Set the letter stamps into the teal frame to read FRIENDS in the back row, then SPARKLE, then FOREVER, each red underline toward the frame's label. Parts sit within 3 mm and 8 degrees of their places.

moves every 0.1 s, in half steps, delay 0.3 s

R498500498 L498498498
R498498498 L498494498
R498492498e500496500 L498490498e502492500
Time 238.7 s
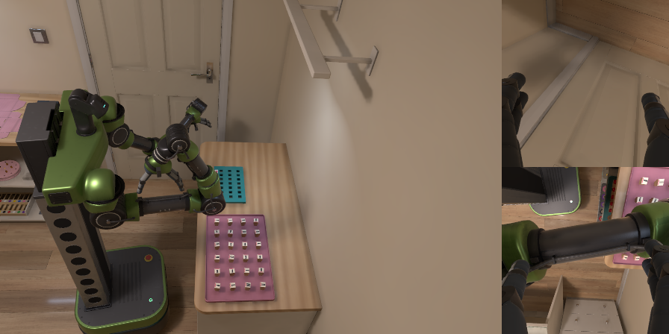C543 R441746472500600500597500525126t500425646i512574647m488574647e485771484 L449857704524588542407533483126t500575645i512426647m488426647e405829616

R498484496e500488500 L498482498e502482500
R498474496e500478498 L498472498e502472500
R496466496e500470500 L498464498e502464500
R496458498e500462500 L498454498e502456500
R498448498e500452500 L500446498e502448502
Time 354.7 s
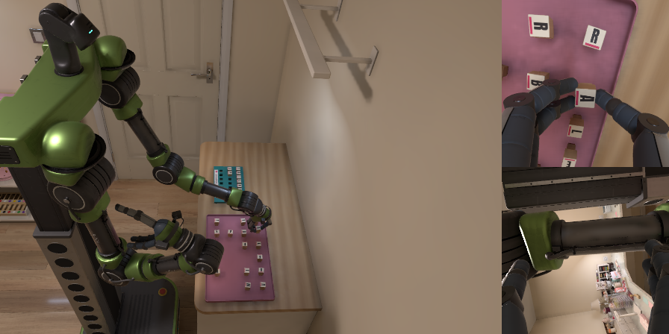C543 R436706399403511522510599497126t500425646i512574647m488574647e420764402 L539834502501599512598497519017t500517644i512483646m488484646e441755507

L499492584513496451500
L495496594515502453500
L492498603516508455500
L486498605514512459500
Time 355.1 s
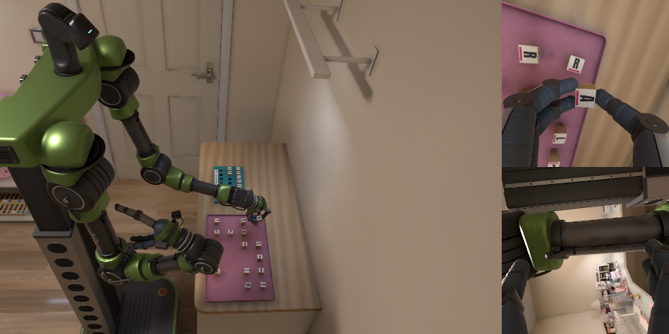C543 R435706399403511522510599497126t500425646i512574647m488574647e420764402 L540829512524595519593472523017t500517644i512483646m488484646e428760510

L478498607510516467500
L466496612509522477500
L459492619507524486500
L454494611506522494500
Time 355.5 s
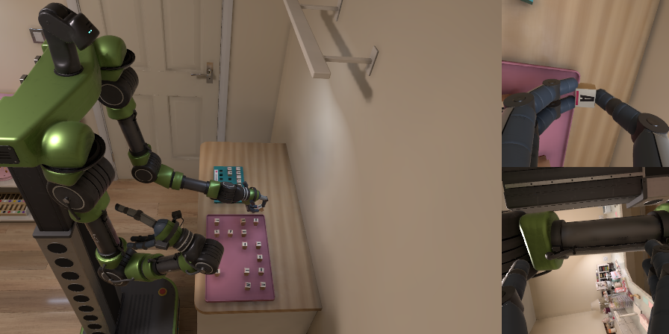C543 R435706399403511522510599497126t500425646i512574647m488574647e420764402 L540828529547585524584448517017t500517644i512483646m488484646e418763514

L455494597504520500500
L459496582504518504500
L455500583503516512500
L447506587501514522500
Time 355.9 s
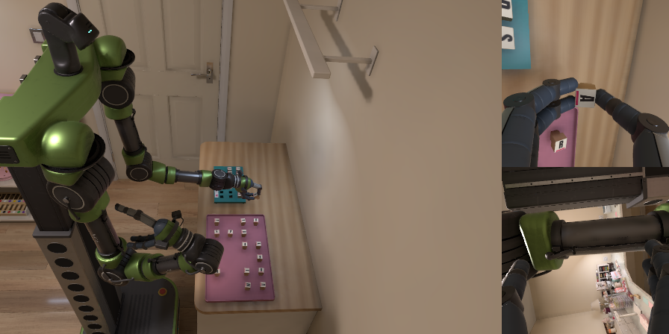C543 R435706399403511522510599497126t500425646i512574647m488574647e420764402 L534828547557580521581441504017t500517644i512483646m488484646e410764516

L437506594500512532500
L429506598498508542500
L425504594497502548500
L427500588497496550500
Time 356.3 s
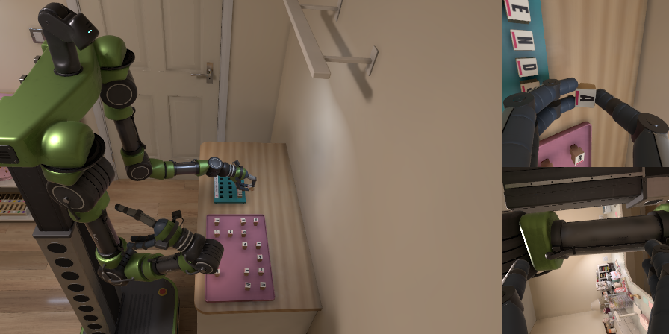C543 R435706399403511522510599497126t500425646i512574647m488574647e420764402 L527828560553583516585447496017t500517644i512483646m488484646e408764517

L430500580497490550500
L436502572497486550500
L441510563497482548500
L447522555497480548500
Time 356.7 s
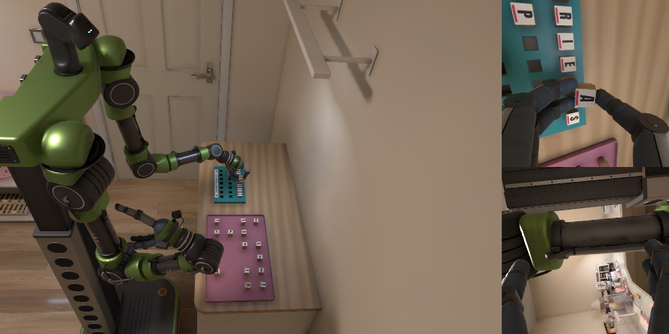C543 R435706399403511522510599497126t500425646i512574647m488574647e420764402 L516829575531594514595469495017t500517644i512483646m488484646e411764520

L460538542496484538500
L475546527497490526500
L487540513
hold
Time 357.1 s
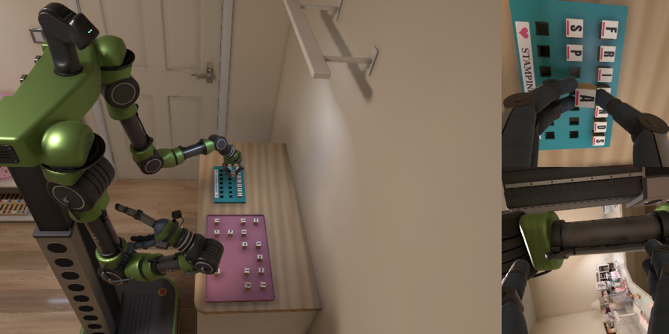C543 R435706399403511522510599497126t500425646i512574647m488574647e420764402 L506831585504599513600496505017t500517644i512483646m488484646e417762526

hold
L498502498500498500500
L498500498
hold
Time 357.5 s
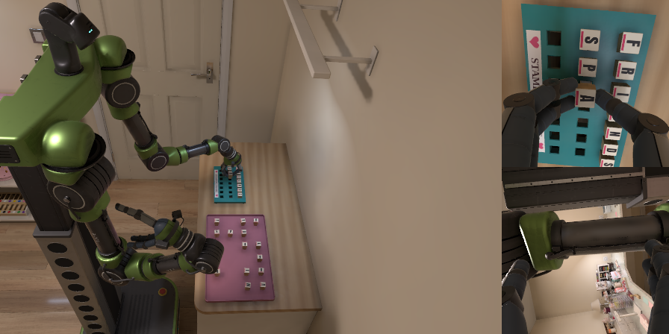C543 R436706399403511522510599497126t500425646i512574647m488574647e420764402 L504837588495599512600504508017t500517644i512483646m488484646e421761529

hold
L498500498500502498500
L498502498502504498500
L498506498504506498500
L498508498
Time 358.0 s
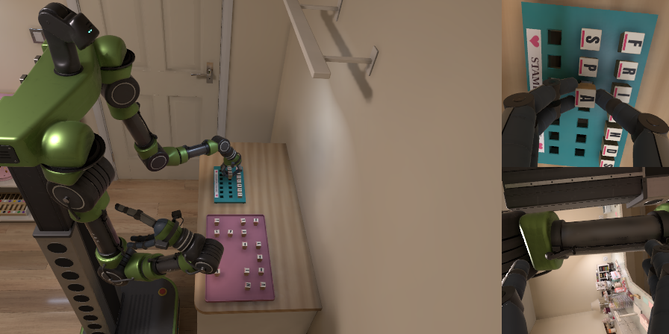C543 R435706399403511522510599497126t500425646i512574647m488574647e420764402 L503837588495599512600504508017t500517644i512483646m488484646e422761529

L498512498
L498514498
L498514498
L498514500
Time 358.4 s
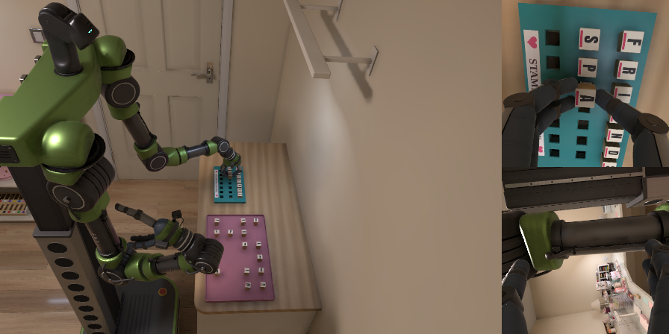C543 R435706399403511522510599497126t500425646i512574647m488574647e420764402 L503838588496599513600503506017t500517644i512483646m488484646e421761529

L498514500
L498514500
L498510498
hold
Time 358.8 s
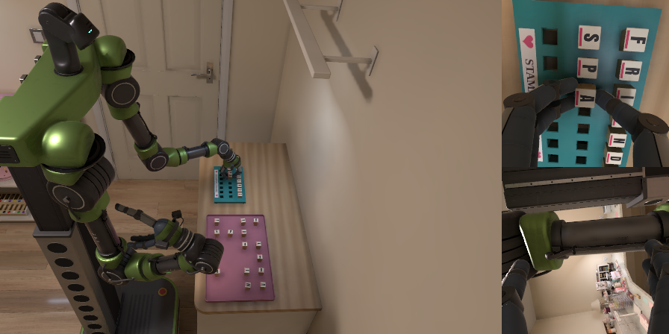C543 R435706399403511522510599497126t500425646i512574647m488574647e420764402 L503841587496599513600503506017t500517644i512483646m488484646e421761529

hold
hold
hold
hold
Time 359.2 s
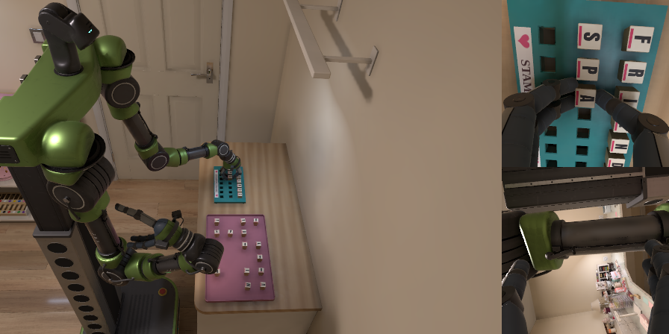C543 R435706399403511522510599497126t500425646i512574647m488574647e420764402 L503843587496599513600503506017t500517644i512483646m488484646e422761529

L498500498
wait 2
Lt500492498i500507498m500506498
L498498498t500498499i500502499m500502499
L498494498t500501500i500499500m500499500
L496486498t500502500i500498500m500497500
L498466496500498498500t500503500i500496500m500496500
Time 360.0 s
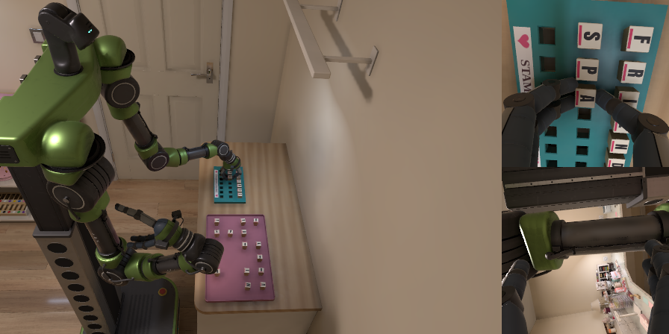C543 R435706399403511522510599497126t500425646i512574647m488574647e420764402 L503843587496599513600503506017t500518645i512483646m488484646e422761529

L499446486t500504500i500495500m500495500
L505438452496492494500t500513500i500487500m500487500
L513442413490486495500t500514500i500486500m500486500
L517464381484480495500
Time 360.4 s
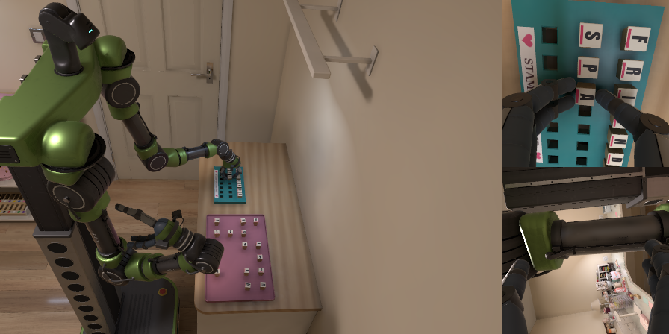C543 R436706399403511522510599497126t500425646i512574647m488574647e420764402 L503840587497599513600503506023t500521645i512480646m488480646e421761529

L521486371480478495500t500506500i500494500m500494500
L516510389482480497500
L511522417486484499500
L505520452
